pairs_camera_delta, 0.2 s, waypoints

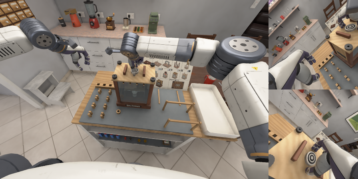R 2 -121 604, 11 65 75, 11 -76 65, 65, tips 15 6 125, 24 87 125, 7 86 126, -10 40 66, -21 39 59. L -273 -131 543, 0 65 76, -28 73 -62, 39, tips 15 -20 124, 23 -74 125, 6 -74 125, -10 -40 66, -21 -39 59. Base. Head 6 50. Camera 693, 0 -65 -76

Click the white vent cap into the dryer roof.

R: position x=+0 y=-19 z=-23 rotation rx=+0.2 ry=+0.0 rz=-0.1 grip=+1 thumb thumb_x=+0 thumb_y=-1 thumb_z=+0 index index_x=+0 index_y=+0 index_z=+0 middle middle_x=+0 middle_y=+0 middle_z=+0 ring ring_x=+0 ring_y=+0 ring_z=+0 little little_x=+1 little_y=+1 little_z=+0 | L: position x=+0 y=+0 z=+0 grip=+1 thumb thumb_x=+1 thumb_y=+0 thumb_z=+0 index index_x=+0 index_y=+0 index_z=+0 middle middle_x=+0 middle_y=+0 middle_z=+0 ring ring_x=+0 ring_y=+1 ring_z=+0 little little_x=+0 little_y=+0 little_z=+0 | base forward=+0 left=+0 turn_left=+0.0
